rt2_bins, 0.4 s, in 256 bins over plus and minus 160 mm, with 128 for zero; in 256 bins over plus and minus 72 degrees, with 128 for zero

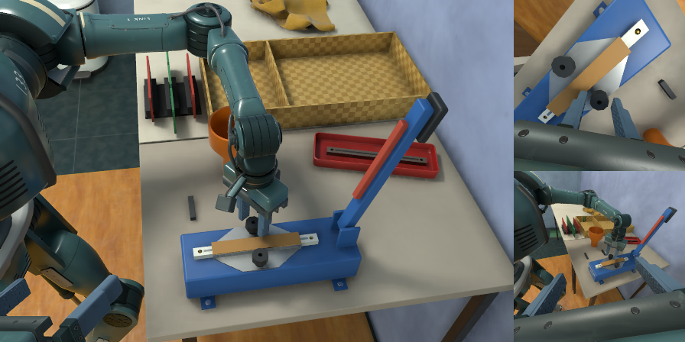R 301 -243 359, 20 90 -39, 93 -5 37, 110. L 467 76 96, 1 -1 -100, -78 62 -2, 39. Base. Camera 517 -490 847, -6 67 -74, 99 13 4

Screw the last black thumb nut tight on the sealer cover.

0 128 128 128 128 128 128 0 107 114 166 119 112 129 92 128 128 128
